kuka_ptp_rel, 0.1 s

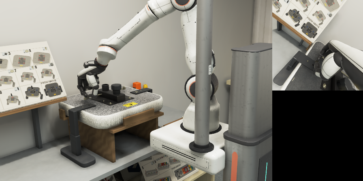R joints -24 5 122 -47 24 50, 589 202 293, 5 0 -100, 100 6 5, 1, tips 24 51 155, 26 82 157, 9 63 92, -14 60 82, -31 58 74. Torso joints 542. Base. Camera -692 1026 748, 72 -64 -27, -67 -74 -3

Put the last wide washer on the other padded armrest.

PTP_REL {A1 -0.03, A2 0.07, A3 0.12, A4 -0.31, A5 -0.14, A6 0.42}
GRIP(0.4)
